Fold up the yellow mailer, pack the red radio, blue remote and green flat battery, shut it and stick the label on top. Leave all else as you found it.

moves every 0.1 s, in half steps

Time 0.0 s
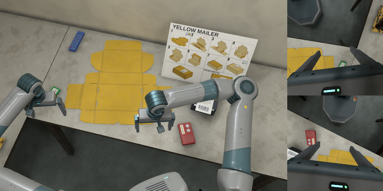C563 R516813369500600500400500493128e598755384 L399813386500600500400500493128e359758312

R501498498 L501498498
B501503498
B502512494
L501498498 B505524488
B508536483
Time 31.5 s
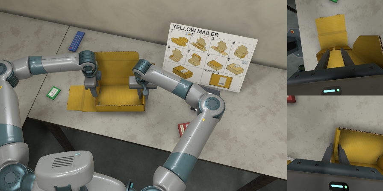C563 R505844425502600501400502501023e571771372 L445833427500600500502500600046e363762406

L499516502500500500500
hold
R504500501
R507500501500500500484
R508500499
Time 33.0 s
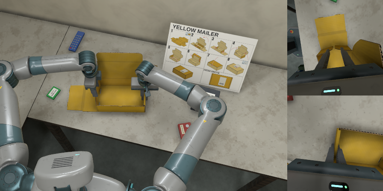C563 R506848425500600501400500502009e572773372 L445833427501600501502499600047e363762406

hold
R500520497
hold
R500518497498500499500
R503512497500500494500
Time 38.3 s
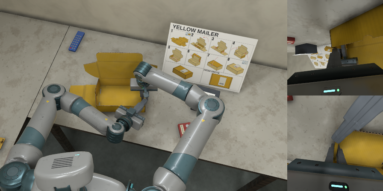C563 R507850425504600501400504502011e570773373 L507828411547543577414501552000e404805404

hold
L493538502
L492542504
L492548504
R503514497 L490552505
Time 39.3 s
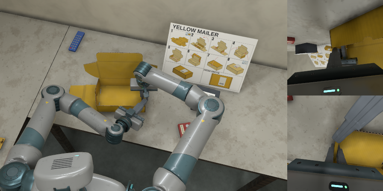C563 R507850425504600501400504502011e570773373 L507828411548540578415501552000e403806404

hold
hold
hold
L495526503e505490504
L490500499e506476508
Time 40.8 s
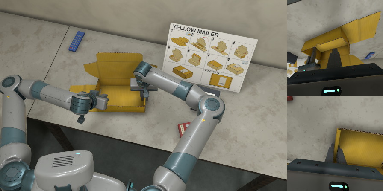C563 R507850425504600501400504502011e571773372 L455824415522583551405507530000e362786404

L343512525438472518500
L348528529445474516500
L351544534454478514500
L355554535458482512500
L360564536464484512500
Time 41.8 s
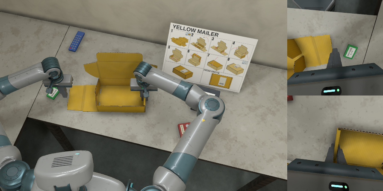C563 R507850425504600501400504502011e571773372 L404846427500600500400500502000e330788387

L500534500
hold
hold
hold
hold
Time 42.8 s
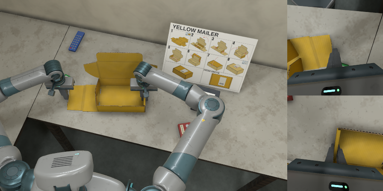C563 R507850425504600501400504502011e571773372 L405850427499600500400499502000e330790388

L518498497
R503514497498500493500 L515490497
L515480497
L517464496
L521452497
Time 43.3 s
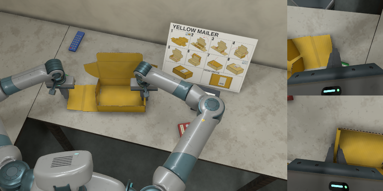C563 R507850425504600500400504502011e571773372 L406847426498600500400498502000e332789389

L528442498
L535438498
L548440496
L561444496e545474533
L572456495e548460536
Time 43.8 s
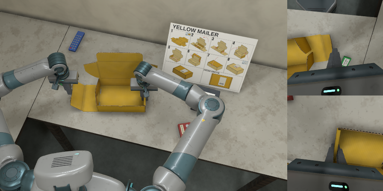C563 R507850425504600500400504502011e571773372 L414835426499600500400499502000e337784393

L566468496e548460533
L510488498e502474504
L445506500e449496470
L407544502e422516450
L412574502
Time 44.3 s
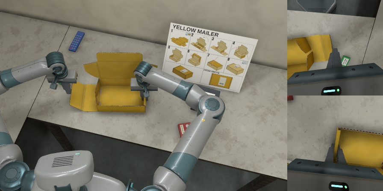C563 R507850425503600500400503502010e571773372 L410836426500600500400500502000e335779393

L450588500
L487572500501500498500
L517526499501500490500
L531478497500500482500
L547434497499500473500
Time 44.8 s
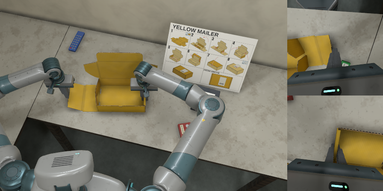C563 R507850425504600500400503502011e571773372 L409844426506600500400506502000e330785388

L562410497500500469500
L576408496499500473500
L585416496
L586432497500500500500
L583444497500500513500e592458562
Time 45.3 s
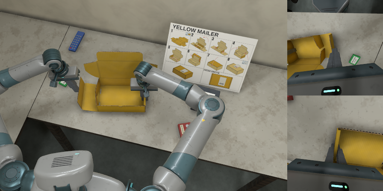C563 R507850425504600500400504502011e571773372 L425827426518598499402518502000e335781392

L572456498502500520500e599458560
L562466497502500523500
L552476497502500523500
L547486497500500521525e584462537
L547500497500500516500
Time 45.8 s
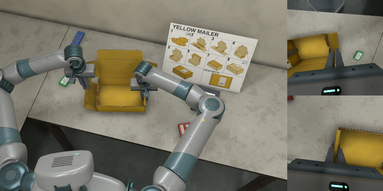C563 R507850425503600500400503502011e571773372 L437821426502600500400502502021e354772403

L547512497501500508540
L549526497500502503530
L549540497500502500539
L545552496
L537558497500500500510
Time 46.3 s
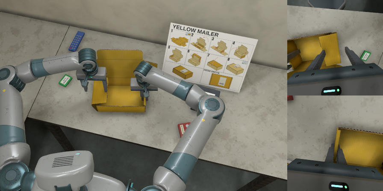C563 R507850425503600500400503502011e571773372 L448830425500600500400500503094e366775407

L527558496500500500500
L521554497500500500496
L514550499
L508546499500500500478
L500544500
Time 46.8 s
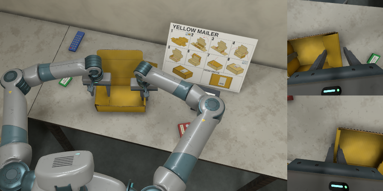C563 R507850425503600500400503502011e571773372 L451839425500600500400500502072e369780407

L493540499500500500474
L490534499
L487526500500500500486
L487516500500500503500
L483508499500500506476e496496499
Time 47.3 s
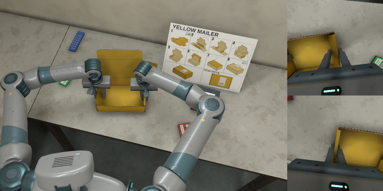C563 R506850425503600500400503502010e571773372 L449845425499600500400499502024e367784406

L483504499501500508500
L491502498501502511500
L496510499
L498518499501502511500
L498526499501500508495
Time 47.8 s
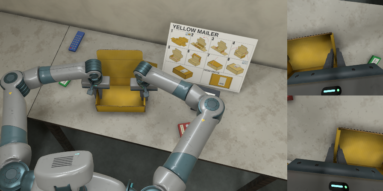C563 R507850425503600500400503502011e571773373 L447846425496600501400496502011e368782407

L498534499
L501532498
hold
hold
hold
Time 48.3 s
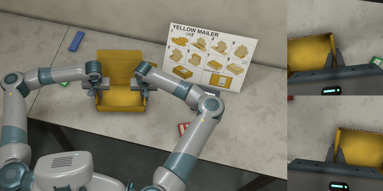C563 R507850425504600500400504502011e571773373 L447848425496600501400496502011e367784406

hold
R500496497500500500523 L500514497
R497474497499500507500 L497514497
R491438498
R497398500 L494512498
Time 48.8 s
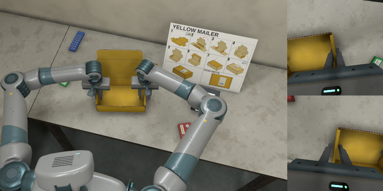C563 R506844425500600500400500502034e572772371 L447848426496600501400496502011e367784406

R498378496500500500500e501434498
R490380494504498501500e500430497
R453408484525490505500
R413442473546480510500
R391474465570468517500
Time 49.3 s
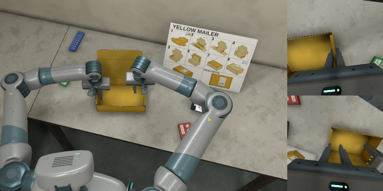C563 R495824421494597522400496492034e575760369 L447848426496600501400496502011e367784406

R385490463583462520493
R392498464584462521500
R398498466580462523500
R400500470574464521491
R397500471571466521500
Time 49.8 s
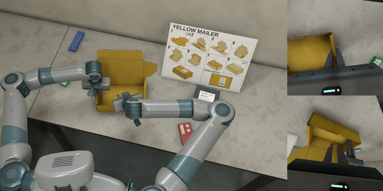C563 R476824415472571564407495465018e579772367 L447848426496600501400496502011e367784406

R390500473570468520492
R381500480554476514500e443614525
R371504491533486510491e405584548
R388510503e401550553
R418522504506498502500
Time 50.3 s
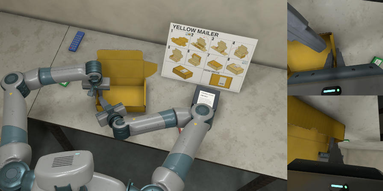C563 R451825413457547577412499452000e565793373 L447848426496600501400496502011e367784406

R459528502 L494512498
R486532501 L494514498
R497532500 L494516498
R503536500 L494518498
R503542500 L494520498
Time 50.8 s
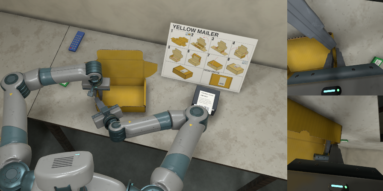C563 R448828413456544579413500452000e560798374 L447849425496600501400496502011e367785406

R503546500
R500546500
R500544500
hold
hold
L494514498
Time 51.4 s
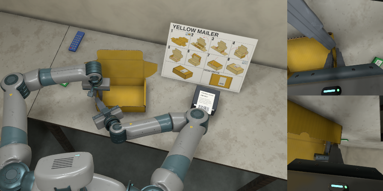C563 R448828413456541580413500451000e561801372 L447849425496600501400496502011e367785406

Re495494503
R500546500
Re496492499 Le514492502
Re497494495 Le514490502
Re496492492 Le516486500
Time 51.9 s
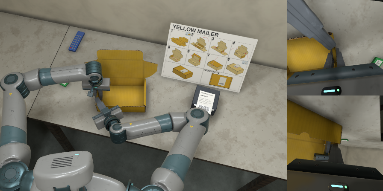C563 R448828413456541580413500451000e561800372 L447849425496600501400496502011e367784406

Re496490492 L494516498e516486500
Re496488489 Le516484500
Re496486489 Le517482499
Re496486486 Le517480499
Re496484486 Le518480497
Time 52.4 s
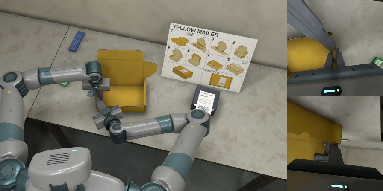C563 R448828413456541580413500452000e562797369 L447850425496600501400496502011e367780405

Re494482485 Le518478497
Re493480486 Le518478497
Re493480486 Le518478497
Re493480486 Le519480495
Re493480486 L494514498e519480495
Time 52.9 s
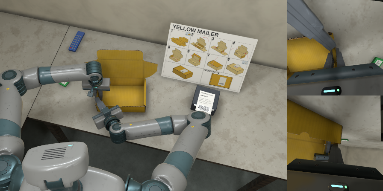C563 R448828413456541580412500452000e562793366 L447850425496600501400496502011e368774404

Re492478488 Le519480495
Re492478488 Le521480497
Re492480491 Le521482497
Re491484492 Le520486498
R500544497e491488495 Le520490498
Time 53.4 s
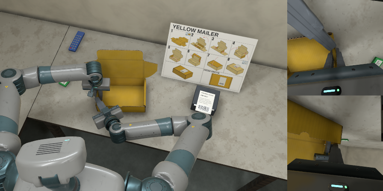C563 R448828413456541580412500452000e561789363 L447850425496600501400496502011e369770402

Re491490498 L494512498
hold
hold
hold
hold
R501520493 L494504498
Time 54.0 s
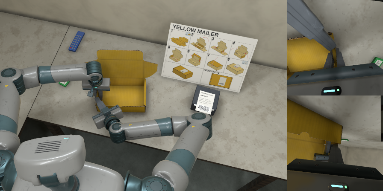C563 R448828414456542580412500452000e561787362 L447850425496600501400496502011e369768402

R508496491 L497496497498500506526
R544480485e540456499 L504488498497500500500
R586466478490502497500e579442478 L514474499498498493500
R629462470487516502500e598446455 L517442499499498492500
R648472460479534509500e597466441 L510408495
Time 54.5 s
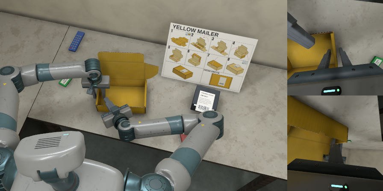C563 R466823409462549578409496459000e575779356 L449842426500600500400500501037e368765403

R655482455470554514500e576484441 L500376497
R656488454463568516511e557494448 L480364499
R656490454458578519500e542494457 L435386508
R656494451455582519518e538490461 L388426515
R654500447455584519500e542484462 L351468518
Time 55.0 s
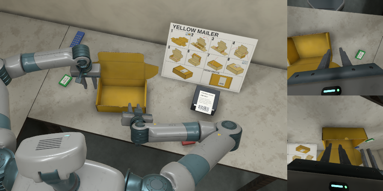C563 R496822401492567573403479508029e585778348 L437821427500600500400500501037e359754403

R653508443455584519518e545480456 L339490524500500500500
R652520440455584519500e548480449 L345504542503502500500
R652530437455586519517e553480440 L364512566508504499500
R651538436455584519500e556478430 L407518605517510499500
R649542435455584519518e557472423 L449522635523514498503
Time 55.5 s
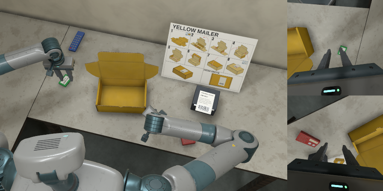C563 R528827388517588544430479569078e596773336 L409823441502600506400501505037e336751392

R646542435455584519500e560468417 L482522655528516498500
R643542435456582521540e554464414 L498524663529516496506
R627536442462572517540 L506524664532516496500
R604528451469560515517 L507524665532516496506
R564516468479538509500 L507524665532516496500
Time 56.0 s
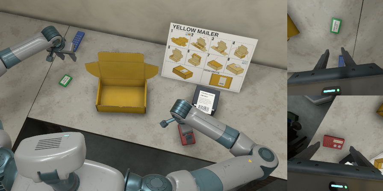C563 R555835376518598506478498598128e608766318 L408828475506597525401502517052e344754396

L506524664532516496506e576524530
L506524664534516494500e585526530
R501500498 L505522661534516494516e599522534
L505518646529514496500e609526526
L506514620525512498500e612522526
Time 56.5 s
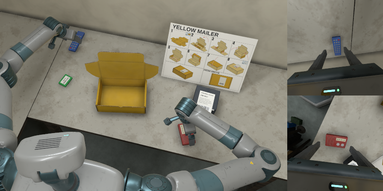C563 R558835376517598503483500598128e609765316 L409833509514589542404501529074e362758403

L505510575
L504504535511502499500
hold
hold
hold
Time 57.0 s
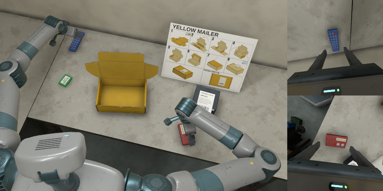C563 R558835375517598503482500598128e609765316 L409834516515587547405500531074e371760405

hold
hold
hold
R496500499 L500496494
hold
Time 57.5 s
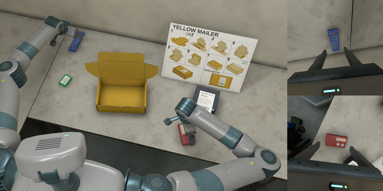C563 R558835376517598503482500598128e609765316 L410835516515587548405500530074e371760405

L500496494
hold
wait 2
R497532500
R496566505
R496580505
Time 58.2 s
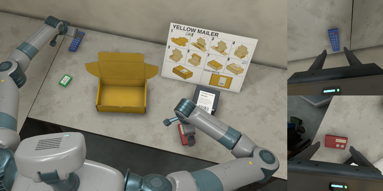C563 R557840376517598503482500598128e608768316 L410834516515587548405500530074e370760405

R497566503
R498540499
R497518497502500501460
R498504499502500501460
R498498499502500501460e499494504
